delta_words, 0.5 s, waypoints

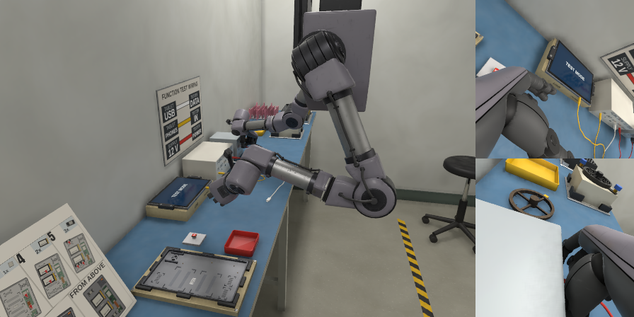R 23 603 1763, -16 99 6, 58 4 81, 0, tips 12 37 107, 22 55 110, 5 45 63, -12 42 56, -28 40 51. L -45 455 1011, 23 23 94, 82 -57 -6, 96, tips 15 12 123, 26 -105 124, 5 -106 125, -16 -106 122, -40 -102 103. Base. Camera 1440, -1 35 94, 100 3 0

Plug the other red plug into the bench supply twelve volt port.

R left 11 up 4 away 3 tipaway 0 open 1t507517490i499482487m500500501r500500500l500500500 L left 2 away 1 tipaway 0t500500500 B500500500
